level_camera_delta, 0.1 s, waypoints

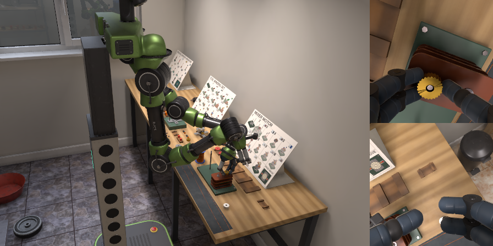R 302 790 1156, 42 91 2, -8 6 -99, 16, tips 0 -17 129, 12 16 131, -12 16 131. L 246 983 1321, 1 100 0, -81 0 -59, 18, tips 0 18 144, 12 -17 146, -12 -16 146. Base. Camera 1074, 1 47 88, 100 -3 0

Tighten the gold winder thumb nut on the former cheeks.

R500500500499500500499t500501500i500500500m500500500 L500500499500505500484t500492497i500510497m500508497 B500500500
